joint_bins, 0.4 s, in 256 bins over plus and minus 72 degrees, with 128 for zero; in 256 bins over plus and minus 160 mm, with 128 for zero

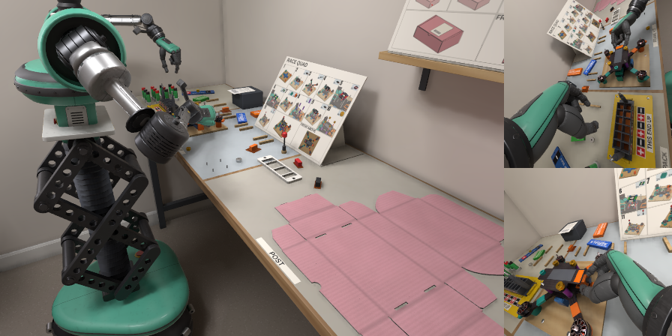R joints 36 52 -70 124 9 -27 110, 391 35 60, -2 84 -54, 100 3 1, 6, tips 15 32 124, 15 62 125, 7 45 62, -10 42 56, -22 41 51. L joints 71 102 -67 118 117 -58 -41, 384 354 185, 0 0 -100, -64 77 0, 21, tips 15 -22 125, 16 -72 125, 6 -44 75, -10 -40 66, -21 -39 60. Torso joints 293. Base. Camera 2 -1163 494, 40 79 -47, 89 -46 -1

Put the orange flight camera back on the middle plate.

128 125 128 127 127 126 128 0 128 128 128 128 128 128 128 128 128 128 128 128 128 128 128 128 128 128 128 128 128 128 55 128 128 128 128 128 128 128 128 128 128 128 128 128 128 128 128 128 128 128
